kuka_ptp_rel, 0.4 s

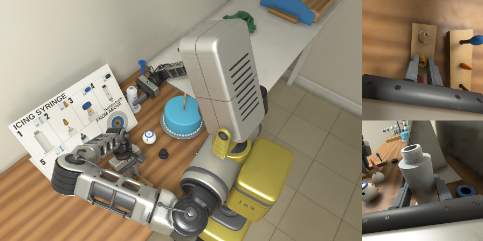R joints 70 42 -113 48 17 68 -126, 553 -217 926, 26 95 -19, 96 -27 0, 45. L joints 99 14 -127 98 -65 64 -126, 335 72 894, -33 9 -94, 26 97 0, 17. Torso joints 470. Base. Camera -20 452 1915, 26 -55 -79, -86 -50 6

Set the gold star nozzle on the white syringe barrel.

R: PTP_REL {A1 5.58, A2 6.24, A3 -0.74, A4 10.53, A5 -3.57, A6 -2.19, A7 2.39}
R: GRIP(34.7)
L: PTP_REL {A1 3.16, A2 0.60, A3 2.64, A4 1.03, A5 2.47, A6 3.33, A7 0.27}
L: GRIP(0.0)
